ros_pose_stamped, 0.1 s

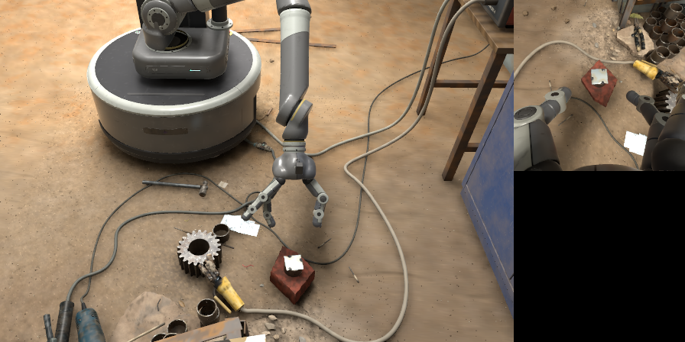R 639 386 171, 67 1 -74, 1 -100 -1, 95, tips 0 -60 176, 30 125 157, 0 58 178, -30 123 159. Camera 1408 290 1097, -72 0 -70, -1 100 1
pose: {position: {x: 0.6388, y: 0.3865, z: 0.1709}, orientation: {x: -0.934, y: -0.004, z: -0.358, w: 0.004}}
gripper: {position: 0.0951}
thumb: {thumb_x: 0.0000, thumb_y: -0.0604, thumb_z: 0.1757}
index: {index_x: 0.0303, index_y: 0.1246, index_z: 0.1568}
middle: {middle_x: 0.0000, middle_y: 0.0580, middle_z: 0.1781}
ring: {ring_x: -0.0303, ring_y: 0.1227, ring_z: 0.1589}

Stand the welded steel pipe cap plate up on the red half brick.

pose: {position: {x: 0.6308, y: 0.3854, z: 0.1847}, orientation: {x: -0.934, y: -0.003, z: -0.357, w: 0.002}}
gripper: {position: 0.0958}
thumb: {thumb_x: 0.0000, thumb_y: -0.0608, thumb_z: 0.1755}
index: {index_x: 0.0303, index_y: 0.1240, index_z: 0.1573}
middle: {middle_x: 0.0000, middle_y: 0.0589, middle_z: 0.1780}
ring: {ring_x: -0.0303, ring_y: 0.1249, ring_z: 0.1573}
